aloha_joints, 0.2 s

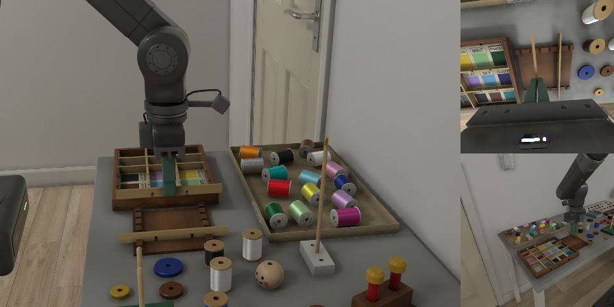R joints 13 30 102 0 47 -10, 440 -155 71, 0 0 -100, -5 -100 0, 3. Torso joints 349. Base. Camera 357 -985 471, 20 90 -38, 98 -22 1
[0.225, 0.528, 1.789, -0.006, 0.822, -0.174, 0.03, 0.349, 0.000, 0.000, 0.000]

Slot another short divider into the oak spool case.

[0.110, 0.493, 1.824, -0.002, 0.822, -0.062, 0.00, 0.349, 0.000, 0.000, 0.000]
